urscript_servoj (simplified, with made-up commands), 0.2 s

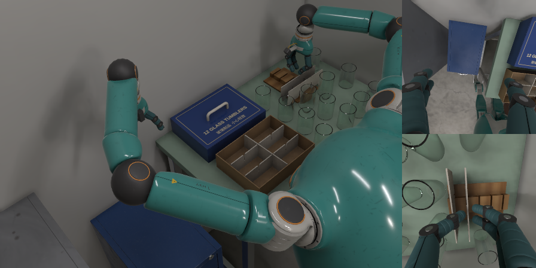R joints 82 92 -58 91 96 -83 26, 517 -451 907, 8 0 -100, 99 -9 8, 11, tips 0 -15 145, 12 14 147, -12 13 146. L joints 132 72 -89 84 -67 98 -49, 540 254 1075, 0 0 -100, 0 -100 0, 126, tips 0 75 145, 12 -74 147, -12 -74 147. Torso joints 413. Base. Camera -235 689 1968, 53 -45 -72, -70 -70 -8
right: servoj([1.4227, 1.6041, -1.0077, 1.5924, 1.6684, -1.4521, 0.4549])
right: rq_move(233)
right: set_thumb([0.000, -0.015, 0.145])
right: set_index([0.012, 0.014, 0.147])
right: set_middle([-0.012, 0.013, 0.146])
left: servoj([2.3023, 1.2515, -1.5614, 1.4698, -1.1696, 1.7071, -0.8589])
left: rq_move(0)
left: set_thumb([0.000, 0.075, 0.145])
left: set_index([0.012, -0.074, 0.147])
left: set_middle([-0.012, -0.074, 0.147])
set_torso([0.413])
set_base([0.000, 0.000, 0.0000])

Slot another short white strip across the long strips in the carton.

right: servoj([1.4076, 1.6054, -1.0122, 1.5877, 1.6666, -1.4336, 0.4445])
set_base([0.000, 0.000, 0.0003])
